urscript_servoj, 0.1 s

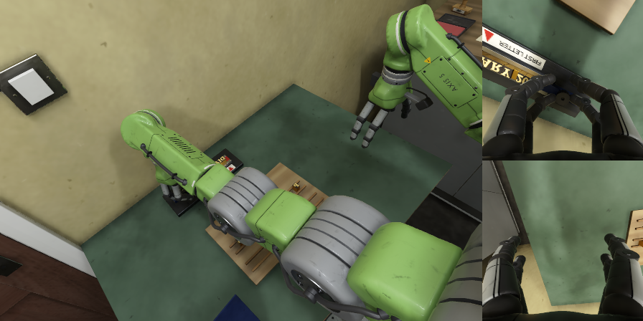R joints -2 -38 90 65 106 164 18, 421 -183 130, 0 0 -100, 0 100 0, 126, tips 18 -74 147, 18 74 147, -18 74 147, -18 -74 147. L joints 12 51 3 41 139 124 68, 650 309 45, -7 -5 -100, -54 84 0, 21, tips 19 18 147, 18 -19 146, -18 -18 147, -18 20 146. Torso joints 741. Base. Camera 160 336 703, 56 -25 -79, -57 -81 -16
servoj([-0.0408, -0.6612, 1.5789, 1.1419, 1.8525, 2.8542, 0.3225]) # right
rq_move(0) # right
set_thumb([0.018, -0.074, 0.147]) # right
set_index([0.018, 0.074, 0.147]) # right
set_middle([-0.018, 0.074, 0.147]) # right
set_ring([-0.018, -0.074, 0.147]) # right
servoj([0.2081, 0.8963, 0.0603, 0.7078, 2.4253, 2.1572, 1.1903]) # left
rq_move(213) # left
set_thumb([0.019, 0.018, 0.147]) # left
set_index([0.018, -0.019, 0.146]) # left
set_middle([-0.018, -0.018, 0.147]) # left
set_ring([-0.018, 0.020, 0.146]) # left
set_torso([0.741])
set_base([0.000, 0.000, 0.0000])

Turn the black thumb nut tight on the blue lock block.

servoj([-0.0408, -0.6603, 1.5784, 1.1414, 1.8527, 2.8540, 0.3225]) # right
servoj([0.2070, 0.8886, 0.0811, 0.6905, 2.4090, 2.1531, 0.9620]) # left
rq_move(218) # left
set_thumb([0.019, 0.016, 0.147]) # left
set_index([0.018, -0.017, 0.146]) # left
set_middle([-0.018, -0.015, 0.146]) # left
set_ring([-0.018, 0.017, 0.146]) # left
set_base([0.000, 0.000, 0.0001])
